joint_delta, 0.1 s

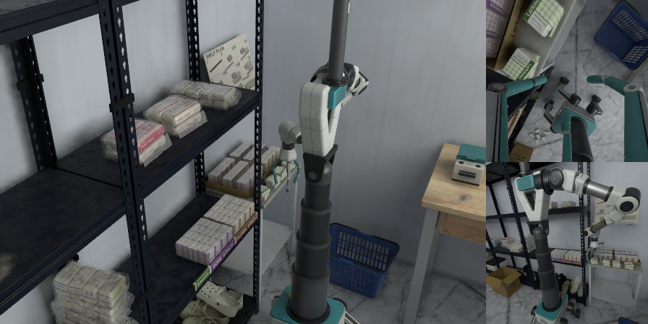R joints 5 71 -62 119 38 -59 -123, 280 -365 771, 0 0 -100, -100 -1 0, 88, tips 0 -51 200, 44 25 199, -44 25 199. Torso joints 533. Base. Camera -553 1658 2117, 41 -77 -49, -88 -47 0

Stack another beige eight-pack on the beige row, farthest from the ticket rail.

R582478521400618491375501t500500500i500500500m500500500
